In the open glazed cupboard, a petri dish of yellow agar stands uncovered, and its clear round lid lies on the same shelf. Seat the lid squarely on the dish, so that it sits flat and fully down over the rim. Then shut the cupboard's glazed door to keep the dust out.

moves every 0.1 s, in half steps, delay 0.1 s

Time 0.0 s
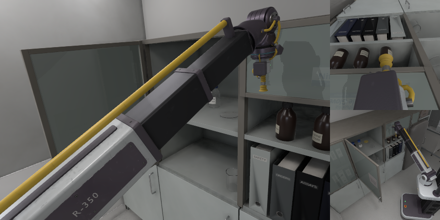C517 R570539406507600501420505560040e548502393

hold
R496500502502498498500
R492502503505494492500
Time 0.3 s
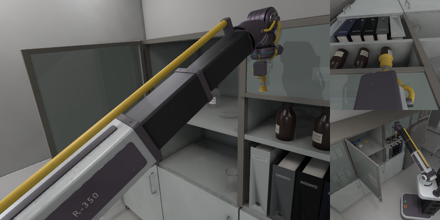C517 R570539406508600502420505560040e548502393

R483504509509488485500
R475506516514482479500
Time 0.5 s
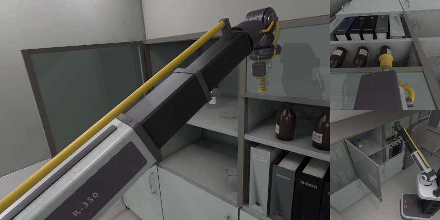C517 R568539407513599505418508557040e545502392

R472508524516478473500
R471510532517476469500
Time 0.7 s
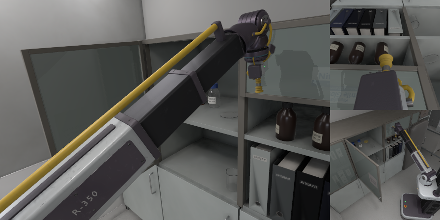C517 R566540409519598510415511552040e539504390

R475510540517474469500
R478510546517474469500
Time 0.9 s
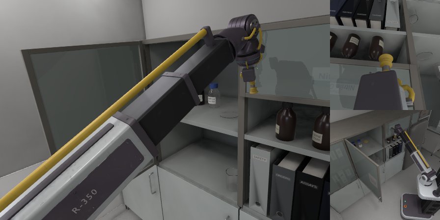C517 R564541412528594517413517546040e533506390

R482510555515474469500
R485512559513474467500
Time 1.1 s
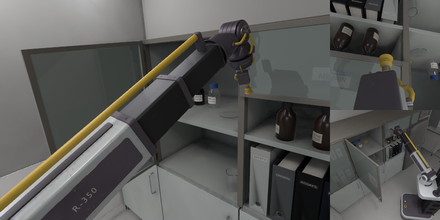C517 R562542417535590525411524539040e528509391

R487512563513472467500
R487512565511472467500
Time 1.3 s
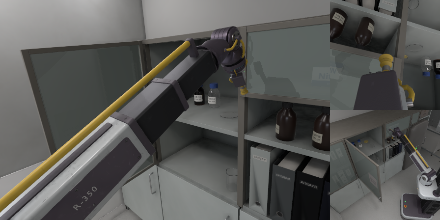C517 R560543425544583534411534531040e523513393

R486514571509472469500
R486514575505472468500
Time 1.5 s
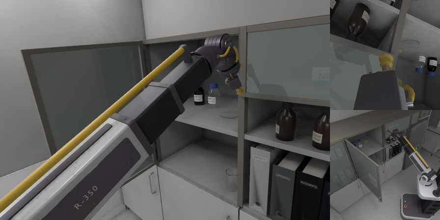C517 R559544430548579538412541525040e520516396

R488516577503470468500
R489516581499470468500
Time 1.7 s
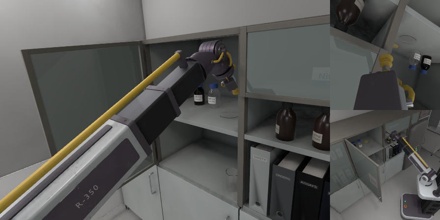C517 R558546437552573544415550517040e517520400

R491518586495470467500
R493520590492470469500
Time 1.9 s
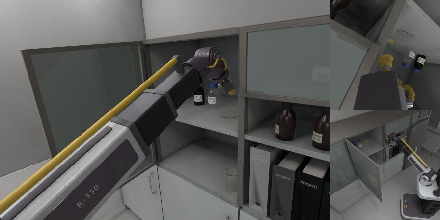C517 R557547445555569548419559509040e515523405

R495522590488470471500
R499522590486470473500
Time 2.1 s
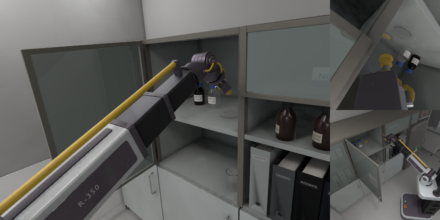C517 R556550456557564552427568496040e514527411

R505526591482470472500
R511526587480470474500
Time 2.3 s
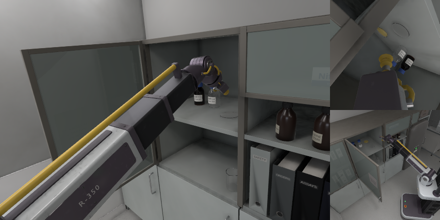C517 R557552462557562553432573488040e514529418

R515526583478472476500
R520524578476472476500
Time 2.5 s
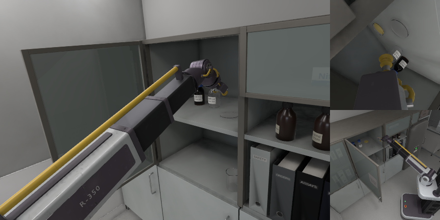C517 R558554470557562554440576476040e516532425

R524524574476472476500
R528524570476470478500
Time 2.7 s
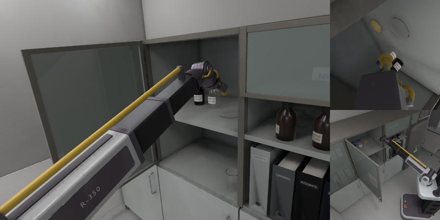C517 R561557479557561554451579462040e518534432

R533522565476470480500
R535524561476470480500
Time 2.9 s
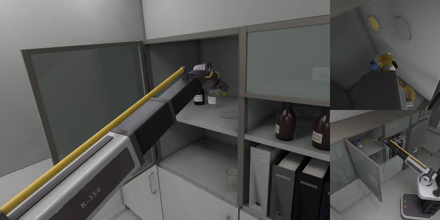C517 R563559484556562555458578454040e522535438

R538524557474472480500
R540524555474472480500
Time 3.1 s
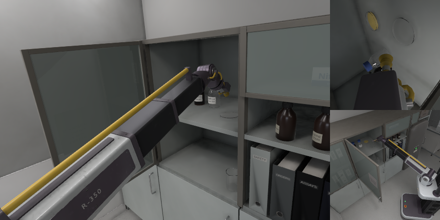C517 R567561490555563555469577444040e526537443

R540522553473470482500
R540524551473470484500
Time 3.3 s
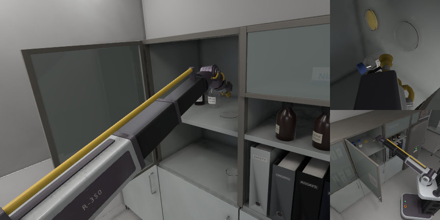C517 R571564496553565555482572433040e530538449

R540524549473470486500
R540524547471470486500
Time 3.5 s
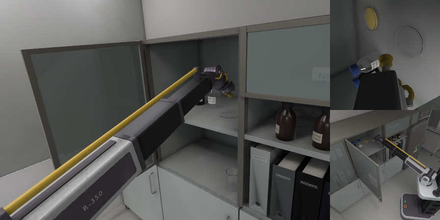C517 R575566501551567554492566425040e535539454

R541524545471470488500
R541522545471470488500
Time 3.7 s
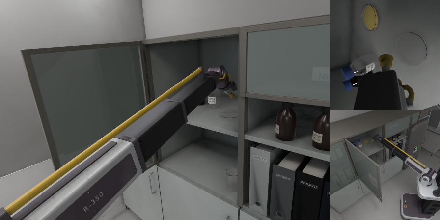C517 R578568504550569552500560420040e539539459

R541524545471470490500
R541524545471468490500
